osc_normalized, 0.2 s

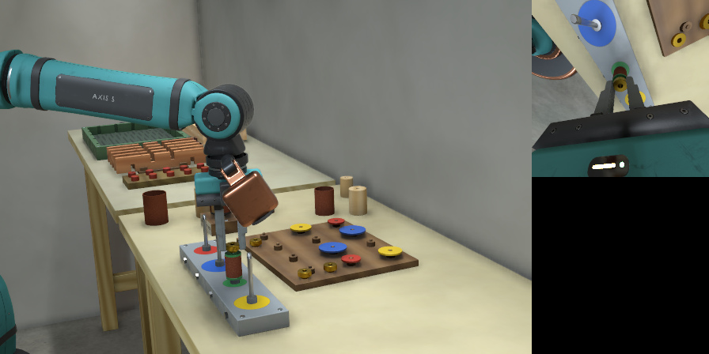R 503 -200 101, 0 0 -100, 100 -9 0, 22. Camera 338 -1430 517, 18 95 -24, 98 -19 -5

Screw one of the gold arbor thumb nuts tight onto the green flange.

[-0.001, -0.001, -0.002, 0.003, -0.004, -0.655, 1.00]
